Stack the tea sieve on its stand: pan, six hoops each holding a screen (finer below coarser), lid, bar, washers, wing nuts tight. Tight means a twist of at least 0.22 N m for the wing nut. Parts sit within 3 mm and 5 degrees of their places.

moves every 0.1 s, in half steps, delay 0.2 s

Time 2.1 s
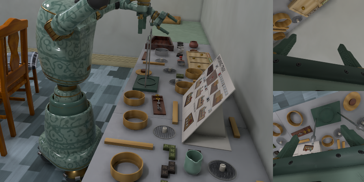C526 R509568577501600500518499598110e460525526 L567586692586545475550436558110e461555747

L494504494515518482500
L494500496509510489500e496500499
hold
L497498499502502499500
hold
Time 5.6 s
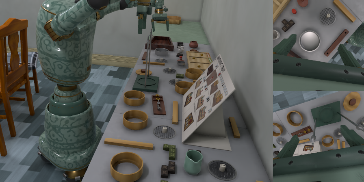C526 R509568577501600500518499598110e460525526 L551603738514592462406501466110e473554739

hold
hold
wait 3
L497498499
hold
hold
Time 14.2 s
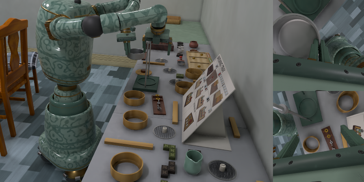C526 R528589550508592538598500481110e457550506 L490616614514592464407500465005e496545704

L527538403
L541548413
L545554424
L536552448
L523544474
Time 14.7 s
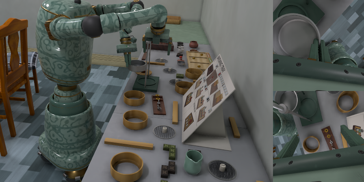C526 R528589550508592538598500481110e457550506 L494627588514592464407500464005e502552677

L512526492
hold
hold
hold
hold
hold
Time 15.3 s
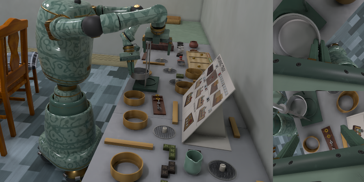C526 R528588550508592538598500481110e457550506 L498634583514592464407500464005e503559670

L501498502
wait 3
L515502499
L531506498
L541510497498500501500
L543512497
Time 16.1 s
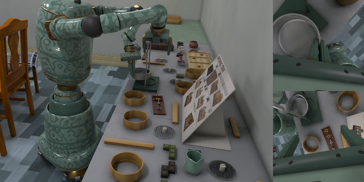C526 R528588550508592538598500481110e457550506 L500635583514592464407500464005e503559670

L533514498498500501500
L519516500
L508518499
L502518499
L498510501
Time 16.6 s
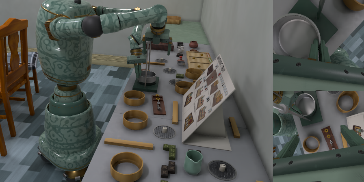C526 R528589550508592538598500481110e457550506 L509639582514592463407499464005e503563671

L498502501
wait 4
L497498499
hold
hold
L498498501
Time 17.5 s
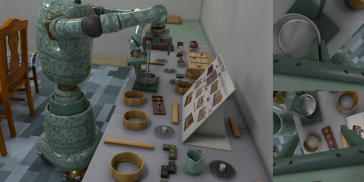C526 R528589550508592538598500481110e457550506 L509642582514592463407499464005e503565670

hold
R496502499500500500460 L498498501500500500513
R485516492500494500460
R470534485500486500460 L498494501
R454554475500476500460 L498478501
R443566468500468500460 L498458501
R440568465500464500482 L496452508
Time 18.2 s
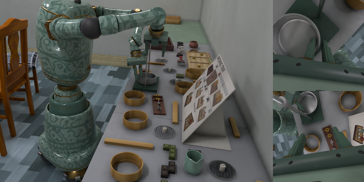C526 R525592548506592539599500485069e455552503 L509641582514592463407499464018e503565670

R441564467500462500500 L492456521
R443562468500462500500 L480458549500498500500e499462549
R446560469501462502500 L470460575e496456571
R447562467501462502500 L468462595
R447564467500462500500 L476464602
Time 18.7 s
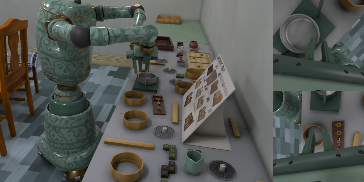C526 R511610539494592538599499517020e446560495 L507630587514592462407499463018e503557676

R442568464500462500500 L492468606503498501500
R442568464500464500500 L511472606
R450558470500472500500 L533478603503498501500
R465542478498482501500 L552482597
R482520489 L567486590501498502500
